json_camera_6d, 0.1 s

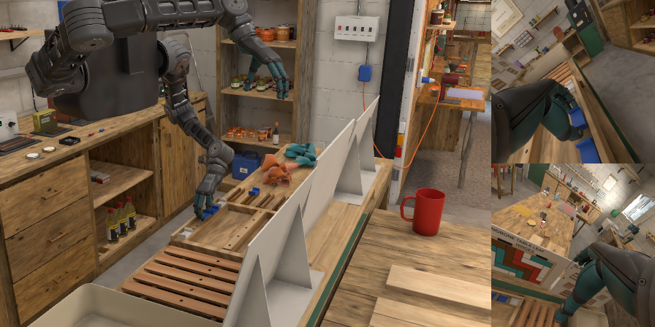R 51 -190 1282, -2 93 35, 81 22 -54, 96, tips 15 -12 123, 21 106 124, 4 106 125, -13 107 122. L -149 170 1767, -5 96 26, 36 -23 91, 42, tips 14 -18 124, 24 -75 125, 6 -75 125, -10 -43 56. Base. Camera 866, 2 -93 -35
{"right": {"position": [0.051, -0.190, 1.282], "rotation": [0.582, -0.280, 0.764, 0.813, 0.219, -0.539], "gripper": 0.096, "thumb": [0.015, -0.012, 0.123], "index": [0.021, 0.106, 0.124], "middle": [0.004, 0.106, 0.125], "ring": [-0.013, 0.107, 0.122]}, "left": {"position": [-0.149, 0.170, 1.767], "rotation": [-0.932, -0.138, 0.335, 0.359, -0.226, 0.906], "gripper": 0.042, "thumb": [0.014, -0.018, 0.124], "index": [0.024, -0.075, 0.125], "middle": [0.006, -0.075, 0.125], "ring": [-0.010, -0.043, 0.056]}, "base": [0.000, 0.000, 0.000]}

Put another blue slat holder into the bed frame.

{"right": {"position": [0.051, -0.190, 1.282], "rotation": [0.582, -0.280, 0.764, 0.813, 0.219, -0.539], "gripper": 0.096, "thumb": [0.015, -0.012, 0.123], "index": [0.021, 0.106, 0.124], "middle": [0.004, 0.106, 0.125], "ring": [-0.013, 0.107, 0.122]}, "left": {"position": [-0.150, 0.174, 1.769], "rotation": [-0.932, -0.139, 0.336, 0.360, -0.227, 0.905], "gripper": 0.027, "thumb": [0.015, -0.038, 0.120], "index": [0.023, -0.065, 0.123], "middle": [0.006, -0.065, 0.122], "ring": [-0.010, -0.043, 0.056]}, "base": [0.000, 0.000, 0.000]}
